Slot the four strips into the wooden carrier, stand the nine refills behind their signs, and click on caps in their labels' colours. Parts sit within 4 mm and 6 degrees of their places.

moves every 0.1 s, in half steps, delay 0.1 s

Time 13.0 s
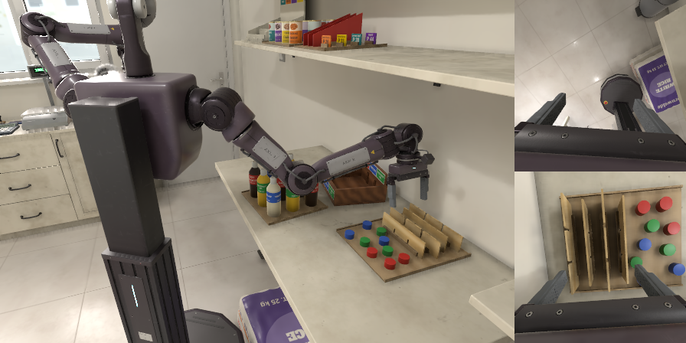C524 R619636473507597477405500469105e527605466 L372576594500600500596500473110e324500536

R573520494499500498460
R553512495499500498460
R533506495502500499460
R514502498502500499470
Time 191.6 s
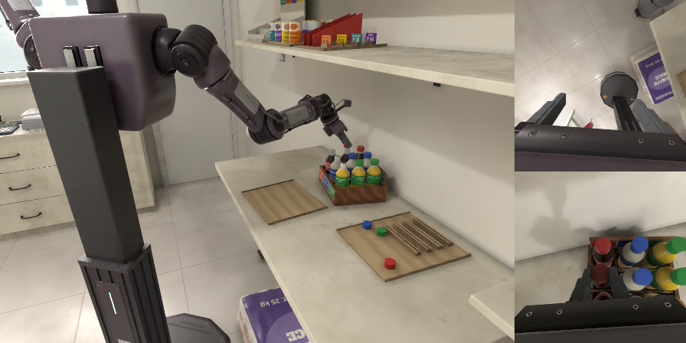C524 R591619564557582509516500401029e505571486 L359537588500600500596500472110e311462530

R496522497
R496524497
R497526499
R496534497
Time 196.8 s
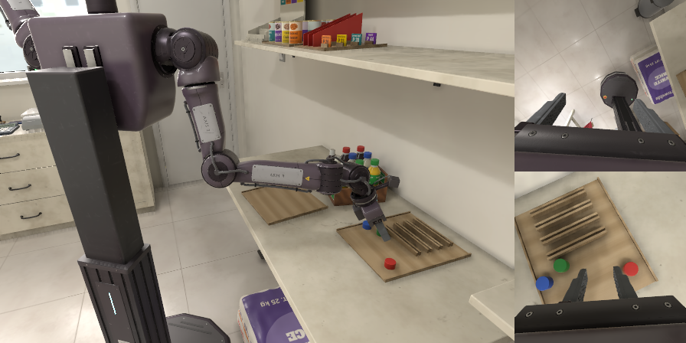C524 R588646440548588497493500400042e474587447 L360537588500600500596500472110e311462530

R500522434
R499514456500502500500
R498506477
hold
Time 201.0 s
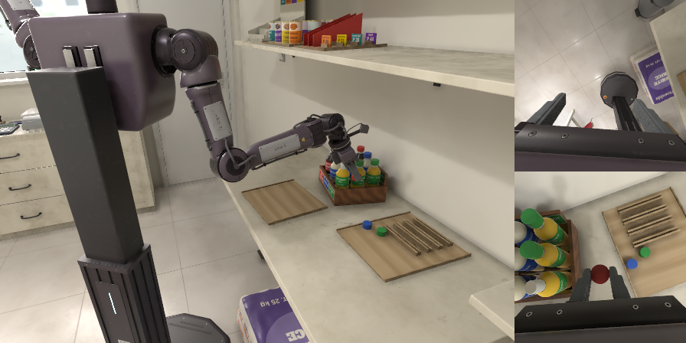C524 R582623502546589502505500400029e479587456 L359537588500600500596500472110e311462530

R487474604502494499500
R489484607502494499500
R487494608500494500500
R487496608500494500500
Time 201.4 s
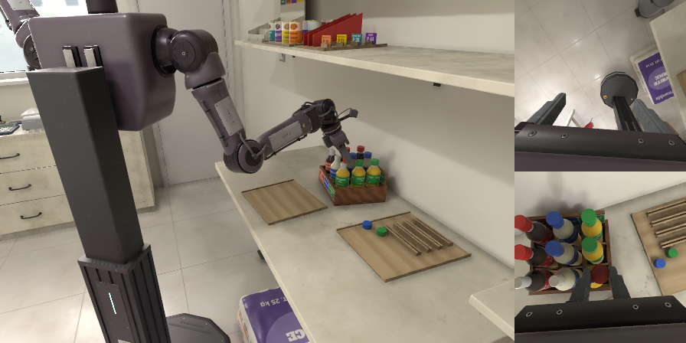C524 R579617526547588504509500400029e489584462 L359537588500600500596500472110e311462530

R486496606502492499500
R487496604502492499500
R487496595503494501500
R491494570503496501500
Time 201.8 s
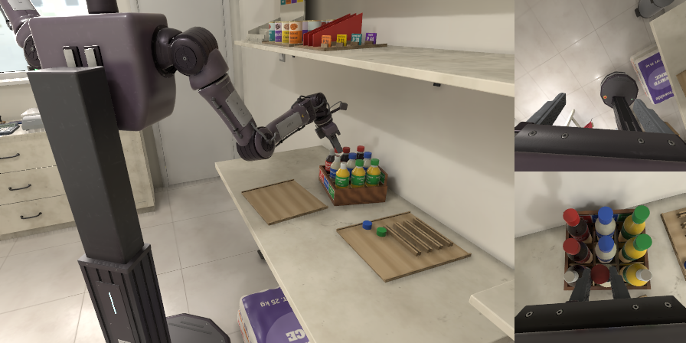C524 R577617553546588506515500401029e498578478 L359537588500600500596500472110e311462530

R493496545500496500500
R496498520
R497498504
hold
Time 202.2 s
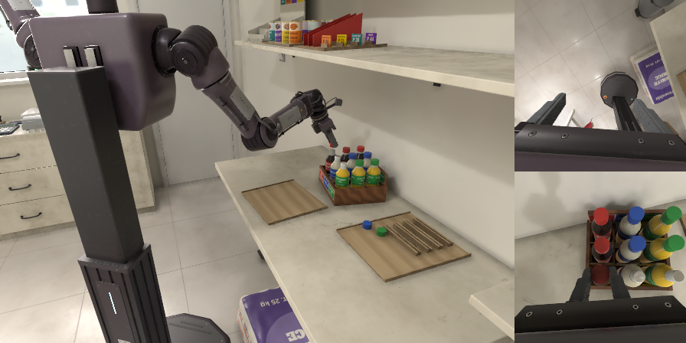C524 R576617562546588507516499401029e499576483 L359537588500600500596500472110e310462530

hold
hold
hold
R495506498
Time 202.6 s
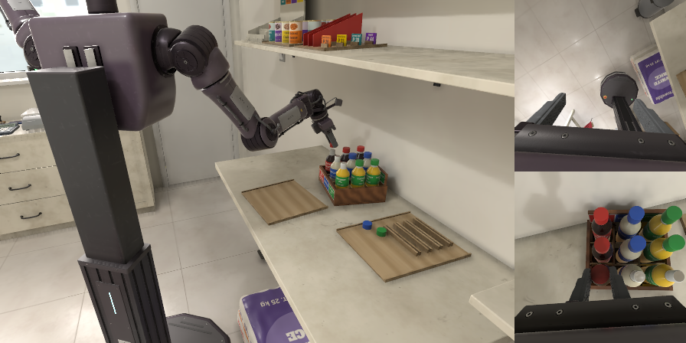C524 R576617562546588507516500401029e499576483 L359537588500600500596500472110e311462530

R494516496
R496520495
R498520496502500499500
R499522498
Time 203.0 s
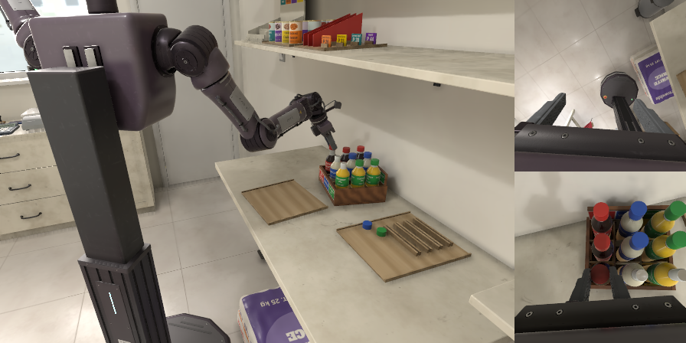C524 R575621562546588508517500401029e498577482 L359537588500600500596500472110e311462530

R499526498
R497526499e505496502
R498530496e505498502
R499532498
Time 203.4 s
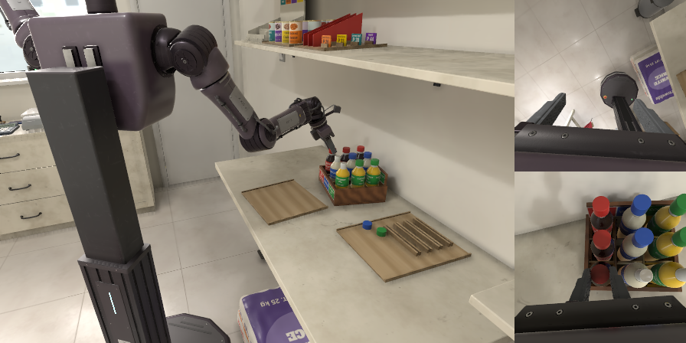C524 R575624562547588508516500401029e499577482 L359537588500600500596500472110e311462530

R499532498
hold
hold
R498518496498500505510
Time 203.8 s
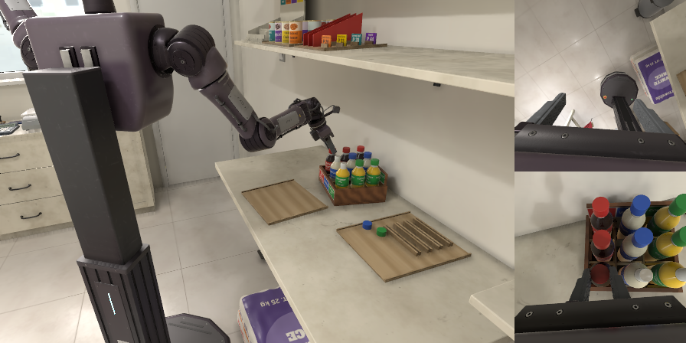C524 R575624562548587509516501401029e499576482 L358537588500600500596500472110e311462530

R498506496498500505513
R499502498
R498502496
hold
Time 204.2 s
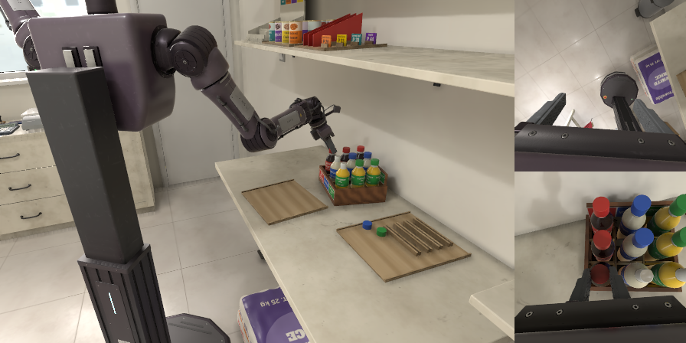C524 R576624562547588507516500401029e499577482 L360538588500600500596500472110e311462530

R497492495
R496474495
R497456493
R499452483500506500500
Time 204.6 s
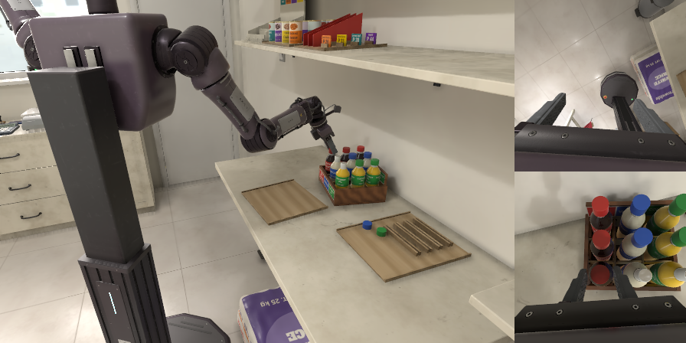C524 R575622561546588508516500401042e499577482 L359537588500600500596500472110e311462530

R499460470500514500500
R498474450500522500500
R500488429500528500500
R502496420500532500500
